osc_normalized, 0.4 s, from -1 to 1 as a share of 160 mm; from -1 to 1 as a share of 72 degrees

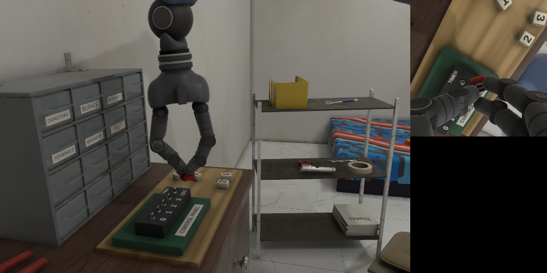R 715 -12 111, -5 1 -100, -92 -38 4, 0, tips 0 -11 176, 15 15 179, -15 4 176. Base. Camera 555 579 343, 19 -94 -28, -98 -19 -4

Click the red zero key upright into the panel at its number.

[0.140, 0.466, 0.067, -0.009, 0.013, -0.405, 1.00, 0.000, 0.000, 0.000, 0.000, 0.000, 0.000, 0.000, 0.000, 0.000, 0.000, 0.000, 0.000]
